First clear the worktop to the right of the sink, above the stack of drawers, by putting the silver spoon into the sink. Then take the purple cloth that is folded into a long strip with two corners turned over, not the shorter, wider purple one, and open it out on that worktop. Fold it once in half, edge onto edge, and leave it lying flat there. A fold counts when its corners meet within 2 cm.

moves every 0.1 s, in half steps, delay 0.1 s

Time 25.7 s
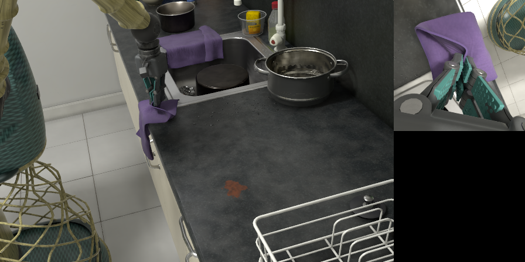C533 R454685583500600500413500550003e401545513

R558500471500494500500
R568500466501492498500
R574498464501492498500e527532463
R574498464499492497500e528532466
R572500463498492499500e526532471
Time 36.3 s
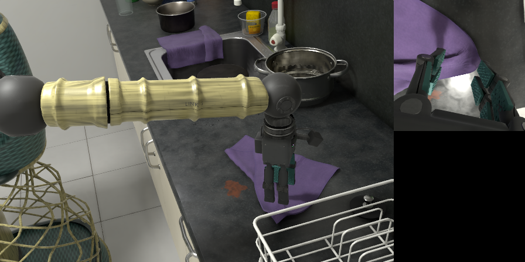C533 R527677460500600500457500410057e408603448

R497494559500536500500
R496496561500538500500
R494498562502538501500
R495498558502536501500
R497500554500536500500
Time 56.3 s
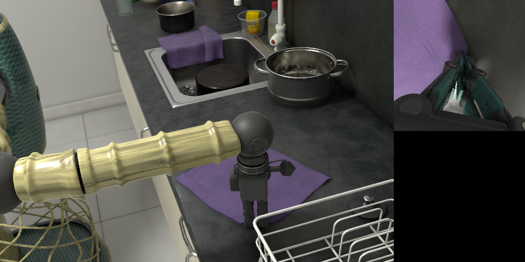C533 R513692448501600505487505401003e392633429

R503484508499508502500
R512462513497518501500
R521438523495526502500
R527428531495532502500
R531432537495536502500
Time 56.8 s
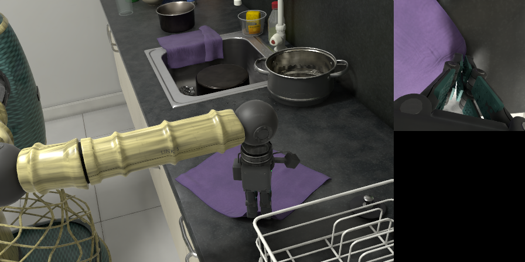C533 R516683451500600503473502404003e397624433

R534446541496536500500
R539458545497536501500e543470538
R543466546500538500500
R544472547500538500500
R545476545500538500500
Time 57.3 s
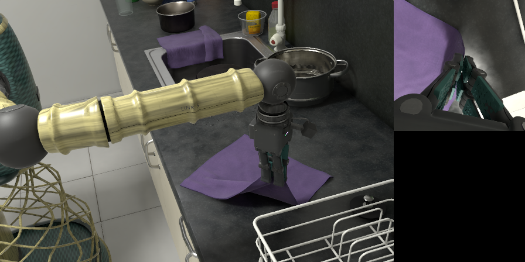C533 R527670461499600500442500419003e409612444

R543480540500538500500
R542486535500538500500
R543496533501538498500
R544508531501538498500
R541516526500538500500e542506537
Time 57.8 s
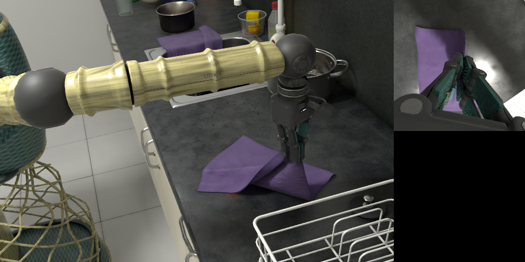C533 R539665473500600500417500444003e420606457

R539522521500538500500
R537530520500538500500
R532526527501536498500
R525526529500536500500
R520526527498534499500
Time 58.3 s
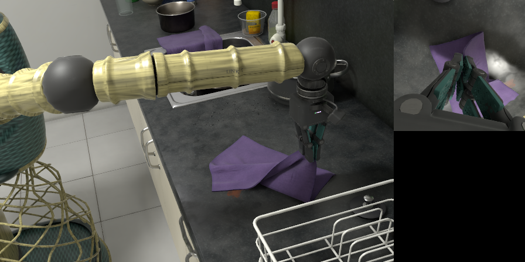C533 R549673479499600501403500476003e430607466

R517524523498528499500
R511518515501520498500
R507510505501512498500
R501504498
hold
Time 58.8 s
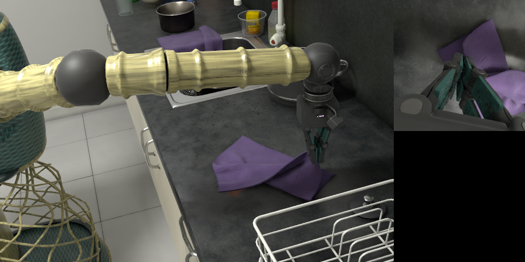C533 R552677483500600500400500495003e433608470

hold
hold
hold
R499496504
R499494502
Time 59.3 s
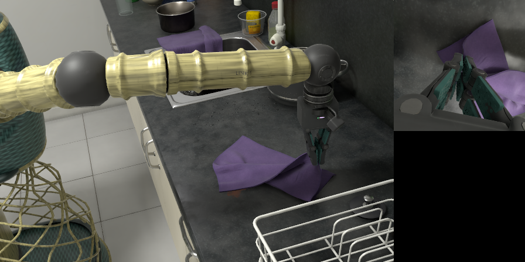C533 R552677483500600500400500495003e433608470

hold
R499496502
hold
hold
hold
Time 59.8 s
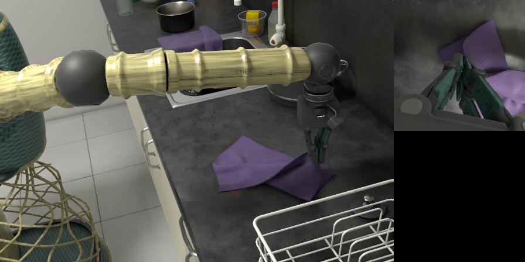C533 R552677483500600500400500495003e433608470

R506516502500502500500
R512534502500504500500
R516544502
R515544501e516524508
R508538501e512524502
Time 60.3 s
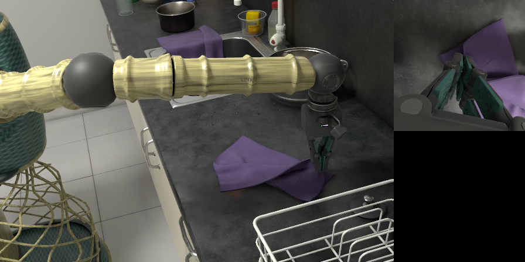C533 R556686483500600500400500496003e436612472

R504532501e506516500
R501516503e504508500
R499504502
hold
hold
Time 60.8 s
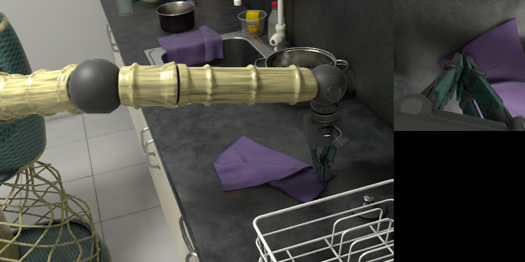C533 R556690483500600500400500496003e437615472

hold
hold
R500500500
R500502500
hold
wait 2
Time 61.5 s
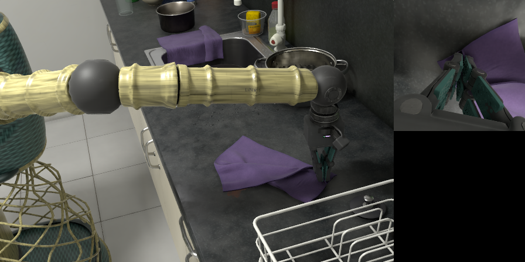C533 R556690483500600500400500496003e437615472

R499498502500502500527
hold
hold
hold
hold
hold
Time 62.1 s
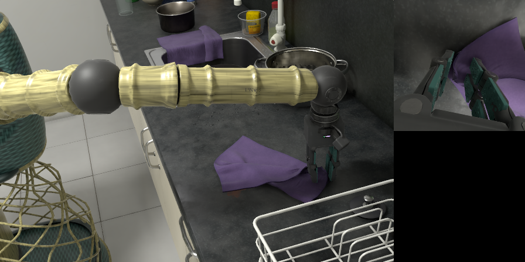C533 R556691483500600500400500497031e437615472

R507496505
R518494513
R530494518
R538496519498500499500
R537500514
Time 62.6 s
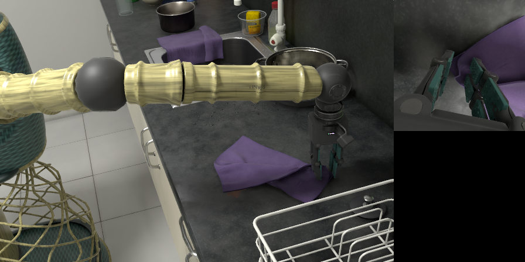C533 R561690485500600500400500497031e443617479

R534502511
R524502505
hold
hold
hold
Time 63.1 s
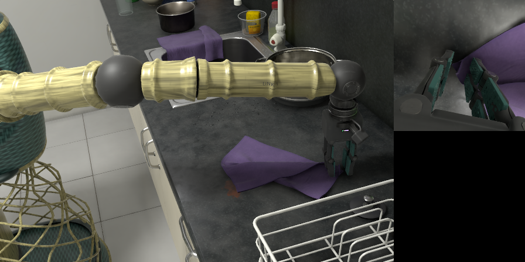C533 R567691487500600500400500497031e447620486

hold
hold
hold
hold
R499500502
R499502502
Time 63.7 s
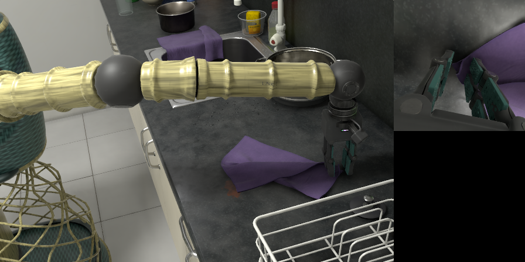C533 R567690487500600500400500497031e447620486

R499504502
R499504502
R499504502
R499504502
hold
R499506502
hold
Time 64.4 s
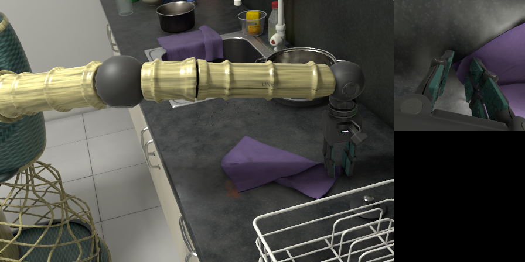C533 R567691487500600500400500497031e448620486

hold
R500484500500498500520
R496462500500496500500
R483446500500490500500
R462442499500484500500
R435458497500474500500
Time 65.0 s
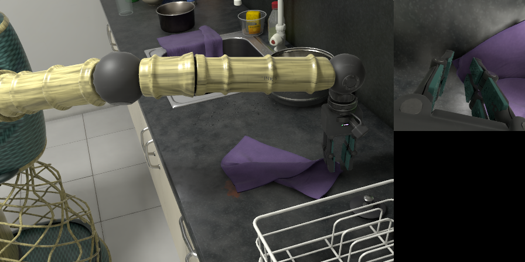C533 R565684487500600500400500492039e444614482

R414478495502466501500e426464408
R404488494502464501500e420478401
R404490494500462500500e419488408
R401490495500462500500
R400488494501462503500
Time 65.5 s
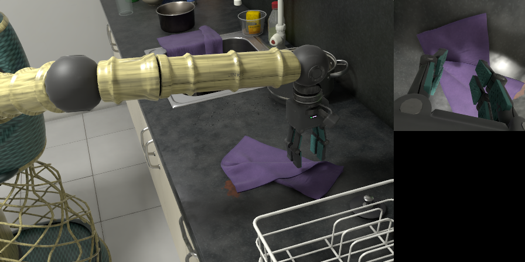C533 R542679485501600499408500461050e422608458

R401488495501462503500
R406492494501464503500
R408498493501466503500e431536433
R412504495499468502500e436546437
R412516495499470502500
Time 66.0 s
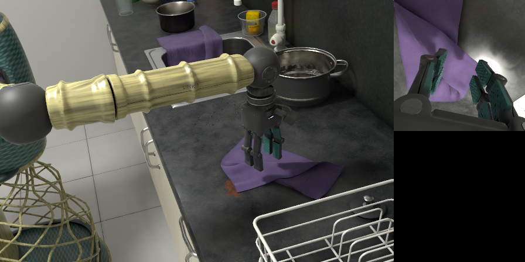C533 R517677484501600500426500433050e402615439

R415522494501474503500
R431522495501480503500
R451514499499486502500
R477508500
R491502501
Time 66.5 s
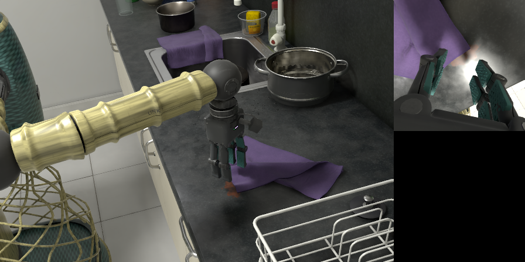C533 R500681483501600500440500420050e391626429

hold
hold
R518504496503492499500
R537512488506486496500
R540522485508486497500
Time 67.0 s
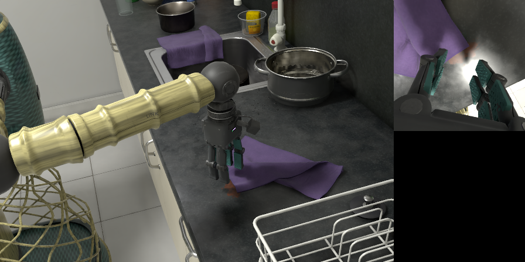C533 R502682481501600501443501418050e393625430

R531528486506490496500
R519534490503494497500
R506534496
R499518502
hold
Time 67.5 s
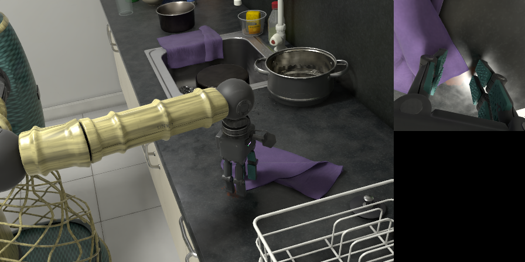C533 R508691479502600505448505414051e394626431

R498496506
hold
hold
hold
hold
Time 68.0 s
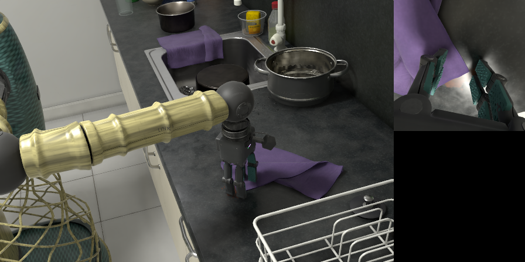C533 R507691479502600505448505415051e394626431

R499498504
hold
hold
R498500499
hold
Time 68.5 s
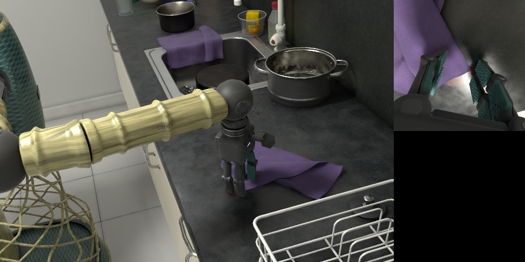C533 R507690480502600505448505415050e394626431

hold
R500504500
R499506502
R499504502
R499502502
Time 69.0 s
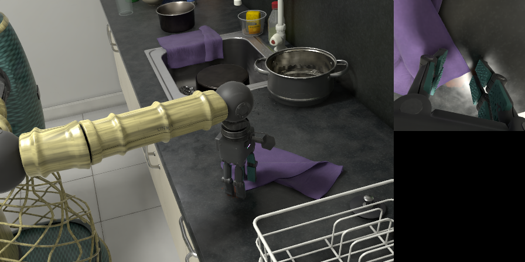C533 R507691479502600505448505415050e394626431

R499502504
R499502504
hold
hold
R499502502500500500460
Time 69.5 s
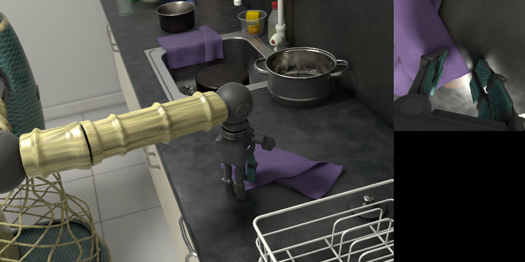C533 R507692479502600505448505415051e394626431

R499500502500500500460
R499502502500500500460
R500502500502500501490
R500500500502500501495
R500500500500500500494
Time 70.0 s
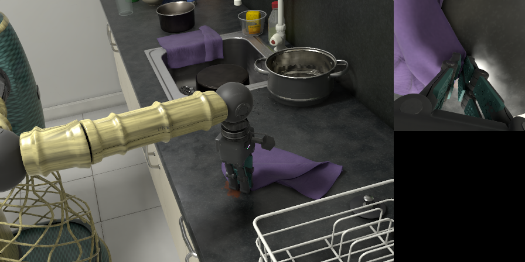C533 R507692479502600505448505415019e395626431

R499500502500500500490
R499500502500500500495
hold
hold
hold
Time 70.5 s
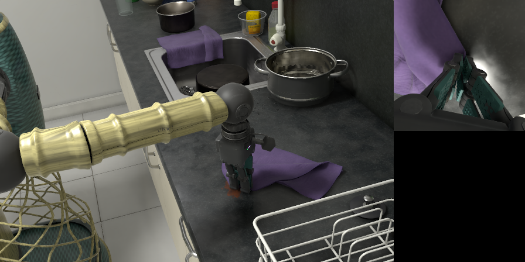C533 R507692479502600505448505415003e395626431

hold
hold
R500478511497496501500
R502456518496490500500
R503436527493486502500
R504426536493482502500
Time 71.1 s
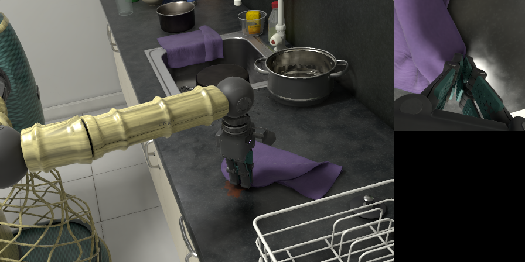C533 R508687481502600503452503412003e396621433

R507424550495478502500
R508436559497476501500e525460529
R509450567498474499500e527468530
R510462574500470500500e530470533
R513484578500470500500e534474534
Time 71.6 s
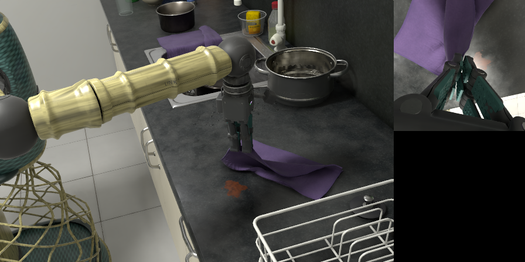C533 R510670495500600500472500404003e404609442

R516510577500474500500
R516530570500476500500
R515540563502476501500
R511538551503480499500
R506526541501486498500
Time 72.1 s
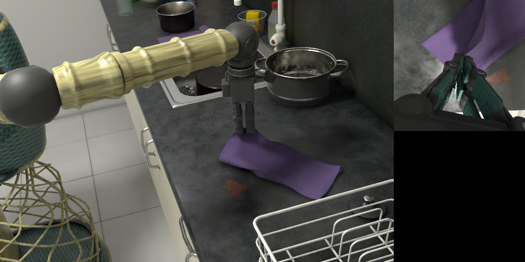C533 R514675515499600499496499400003e414605452

R500512522
R499504508
hold
hold
hold
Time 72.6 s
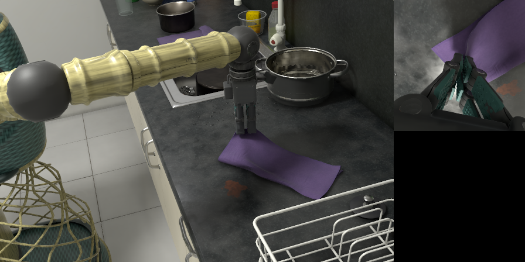C533 R515678519500600500500500400003e415604453

hold
R501500498
hold
hold
hold
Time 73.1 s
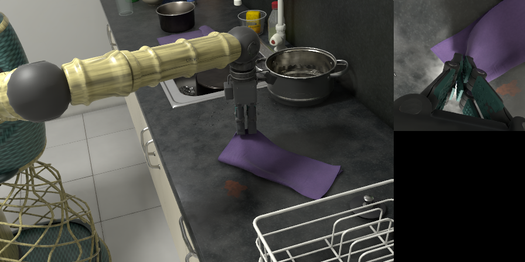C533 R515678518500600500500500400003e415604453

R501514513500492500500
R506530524502488501500
R507540528502488501500e521514512
R505540526500490500500e518516509
R502538518e514512508
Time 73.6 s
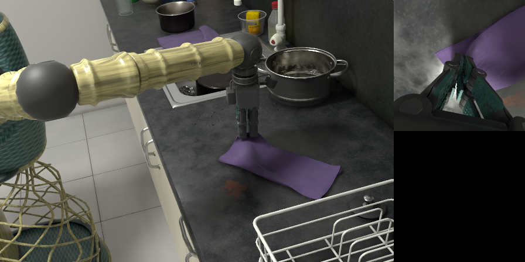C533 R517685523500600500508500400003e419607456

R501532513
R501518509
hold
hold
hold
